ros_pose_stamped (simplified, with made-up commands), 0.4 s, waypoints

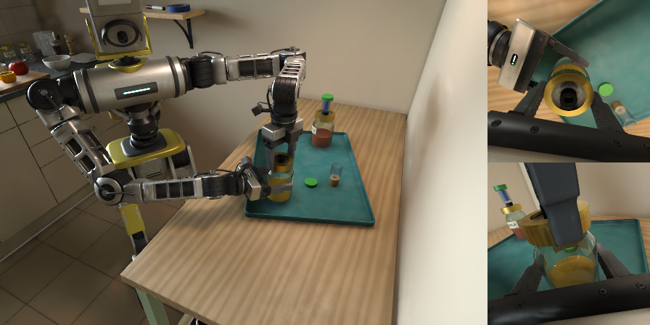R 407 311 70, 10 98 -17, 99 -11 0, 79. L 407 306 137, 0 0 -100, -18 98 0, 71. Base. Camera 972 -101 616, -73 37 -58, 47 88 -2
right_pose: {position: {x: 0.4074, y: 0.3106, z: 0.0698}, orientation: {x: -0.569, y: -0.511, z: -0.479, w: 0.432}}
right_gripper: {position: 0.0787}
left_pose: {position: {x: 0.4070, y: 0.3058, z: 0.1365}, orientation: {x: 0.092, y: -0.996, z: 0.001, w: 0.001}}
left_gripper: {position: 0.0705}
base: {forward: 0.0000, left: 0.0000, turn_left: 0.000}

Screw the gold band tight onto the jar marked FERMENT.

right_pose: {position: {x: 0.4074, y: 0.3106, z: 0.0698}, orientation: {x: -0.568, y: -0.511, z: -0.479, w: 0.431}}
right_gripper: {position: 0.0686}
left_pose: {position: {x: 0.4070, y: 0.3057, z: 0.1352}, orientation: {x: -0.252, y: -0.968, z: 0.000, w: 0.001}}
left_gripper: {position: 0.0605}
base: {forward: -0.0001, left: 0.0000, turn_left: 0.000}
